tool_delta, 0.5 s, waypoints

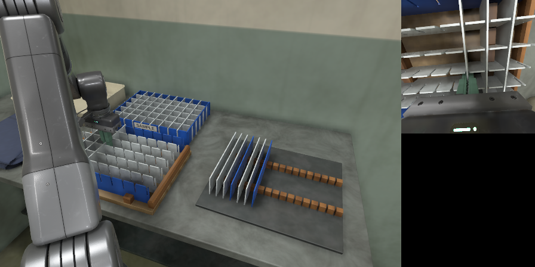R -322 558 754, 0 100 2, -94 0 34, 3. Base. Camera 630, 0 56 83, 100 0 0

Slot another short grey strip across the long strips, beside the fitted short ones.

R500500503500501500498 B500500500
